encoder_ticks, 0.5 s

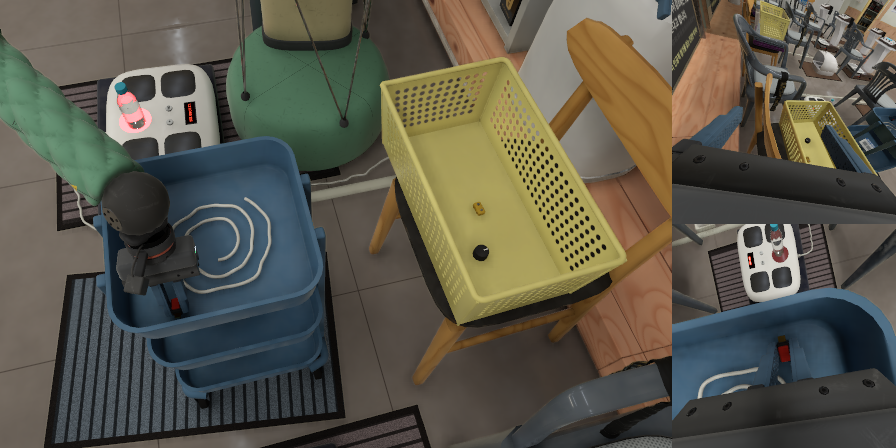R joints 81 41 -96 88 68 -59 41, 936 -216 632, 39 8 -92, 21 -98 0, 16. L joints 26 124 -54 129 -60 -11 -11, 568 631 891, 89 -14 -43, -11 -99 9, 110. Torso joints 463. Camera 1242 13 1471, -47 4 -88, 4 100 2
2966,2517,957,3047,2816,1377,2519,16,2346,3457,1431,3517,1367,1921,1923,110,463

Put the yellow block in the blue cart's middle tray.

2961,2512,958,3040,2815,1378,2517,30,2347,3457,1431,3517,1366,1921,1923,110,463
